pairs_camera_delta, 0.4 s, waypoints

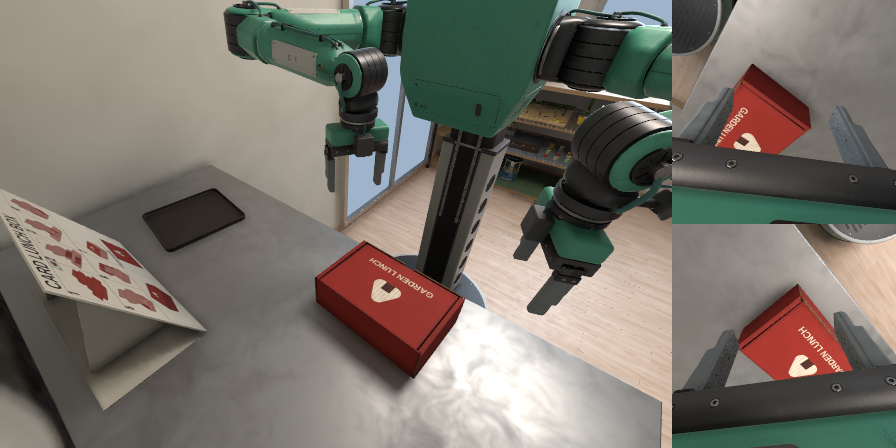R 38 -88 661, -1 78 62, 96 -18 23, 90. L 280 77 461, -6 75 66, -23 63 -74, 90. Base. Camera 570, 0 -79 -62

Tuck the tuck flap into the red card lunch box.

done
